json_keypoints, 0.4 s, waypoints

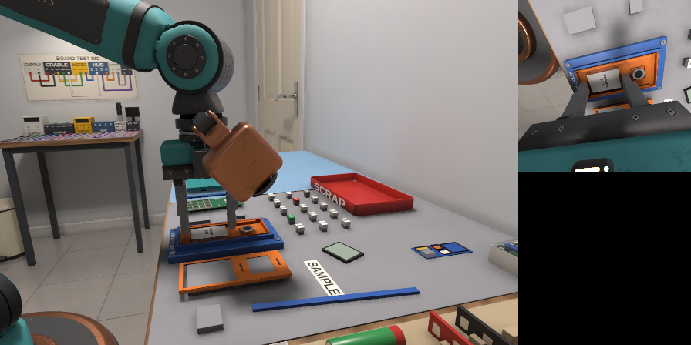R 522 -117 36, 0 0 -100, 99 11 0, 56. Camera 547 -539 211, 12 96 -24, 99 -13 -2
{"arm": {"points": [522.0, -116.1, 156.2, 484.3, -120.6, 36.2, 559.9, -112.4, 36.3]}}

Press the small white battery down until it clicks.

{"arm": {"points": [522.1, -116.1, 156.9, 503.1, -118.5, 36.9, 541.0, -114.3, 36.9]}}
